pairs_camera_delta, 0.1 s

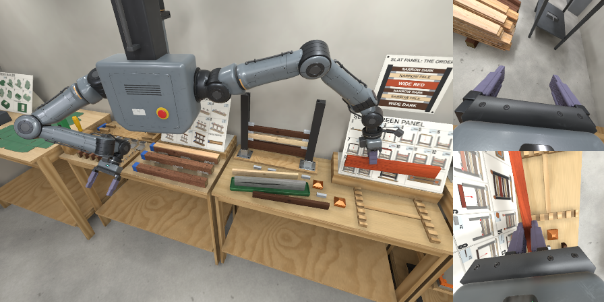R 628 38 990, 31 82 49, -27 57 -78, 15. L -562 169 1016, -34 91 -24, -94 -32 12, 94. Base. Camera 840, -4 -81 -58

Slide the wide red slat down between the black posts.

R: position x=+0 y=+1 z=-1 rotation rx=-0.1 ry=+0.3 rz=-0.4 grip=-15 | L: position x=-1 y=+1 z=-1 | base forward=-51 left=+11 turn_left=+2.8
